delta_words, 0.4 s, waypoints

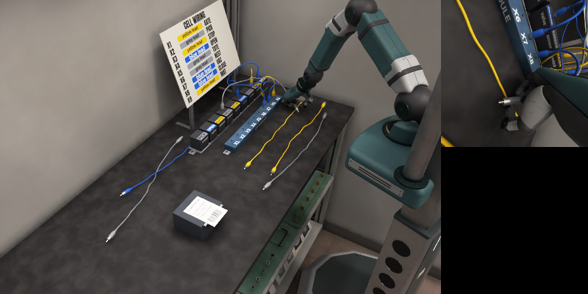R 333 1018 1521, 36 89 26, -88 23 42, 17, tips 17 25 106, 17 69 107, 6 43 74. Base. Camera 1027, 0 63 77, 100 0 0

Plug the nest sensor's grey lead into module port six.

R right 0 tipaway 0 close 7t501505500i500495500m500500499 B500500500
